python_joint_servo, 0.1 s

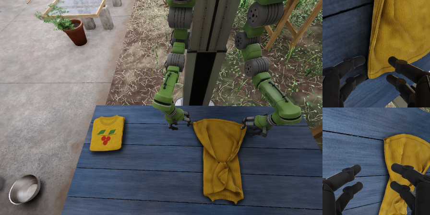R joints 11 -16 84 37 81 -146 -45, 486 -185 949, -6 37 -93, -16 91 37, 53, tips 18 -34 147, 18 34 147, -18 34 147, -18 -34 146. L joints 15 -13 66 41 74 -139 110, 452 211 845, -16 -39 -91, -34 -84 42, 39, tips 19 28 146, 18 -27 147, -18 -28 147, -18 27 147. Torso joints 740. Base. Camera 905 -229 1750, -55 -8 -83, -5 100 -6
right.servo_j([0.188, -0.278, 1.475, 0.646, 1.414, -2.556, -0.779])
right.gripper.move(0.053)
right.move_thumb(0.018, -0.034, 0.147)
right.move_index(0.018, 0.034, 0.147)
right.move_middle(-0.018, 0.034, 0.147)
right.move_ring(-0.018, -0.034, 0.146)
left.servo_j([0.265, -0.228, 1.157, 0.707, 1.286, -2.420, 1.916])
left.gripper.move(0.039)
left.move_thumb(0.019, 0.028, 0.146)
left.move_index(0.018, -0.027, 0.147)
left.move_middle(-0.018, -0.028, 0.147)
left.move_ring(-0.018, 0.027, 0.147)
torso.move(0.740)
base.move(0.000, 0.000, 0.000)

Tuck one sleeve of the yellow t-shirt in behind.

right.move_thumb(0.018, -0.034, 0.146)
right.move_index(0.018, 0.035, 0.147)
left.servo_j([0.263, -0.215, 1.122, 0.715, 1.262, -2.388, 1.890])
left.gripper.move(0.040)
left.move_index(0.018, -0.028, 0.147)
left.move_ring(-0.018, 0.028, 0.147)
